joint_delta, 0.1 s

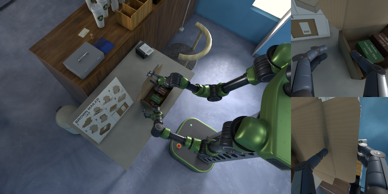R joints -32 18 106 -13 -101 26, 645 19 1036, 91 0 -41, 41 0 91, 58, tips 0 -38 145, 12 37 147, -12 37 147. L joints 13 -8 103 64 -83 34, 548 166 866, 77 -29 -57, -35 -94 1, 62, tips 0 40 146, 12 -39 146, -12 -39 146. Torso joints 634. Base. Camera 357 579 2170, 19 -34 -92, -83 -56 4

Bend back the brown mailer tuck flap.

R471423518421669540501t500499500i500500500m500499500 L497499498490504498501t500501500i500501500m500500500 B500500500
